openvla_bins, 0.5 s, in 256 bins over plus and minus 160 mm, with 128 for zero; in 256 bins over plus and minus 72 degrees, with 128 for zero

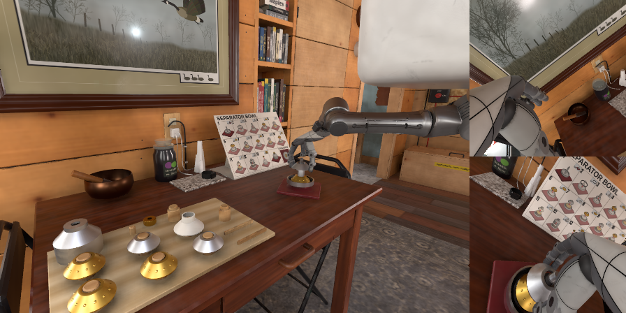R 250 36 871, 0 97 24, -57 -20 80, 63, tips 12 11 134, 26 90 136, 7 91 136, -11 46 61. L -288 -386 483, 0 97 25, 62 20 -76, 104, tips 9 10 133, 25 -112 135, 7 -113 135, -11 -113 131. Camera 351, 0 -97 -25

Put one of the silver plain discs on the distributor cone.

128 153 134 128 128 128 119 128 128 128 128 128 128 128 128 128 128 128 128 128 128 128 128 128 128 255 128 128 128 128 128 128 128 128 128 128 128 128
